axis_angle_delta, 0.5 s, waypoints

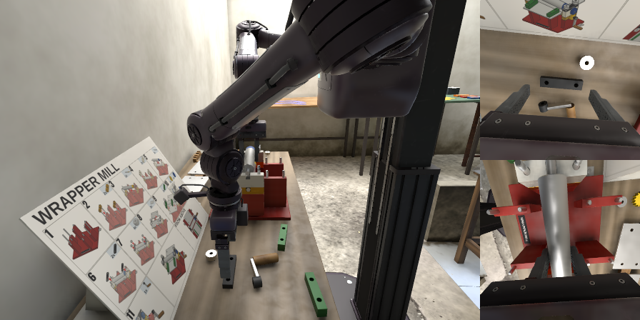R 350 -54 153, 0 1 -100, 100 0 0, 35. L 383 303 59, 0 0 -100, 1 -100 0, 105. Base. Camera 306 763 440, 9 -94 -34, -100 -8 -4

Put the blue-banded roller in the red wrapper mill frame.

right position: 0.0 0.0 -1.0; rotation: 0.98 -0.04 0.20 0.2; gripper: 2.3
left position: 0.0 0.0 0.0
base: 0.0 0.0 0.0
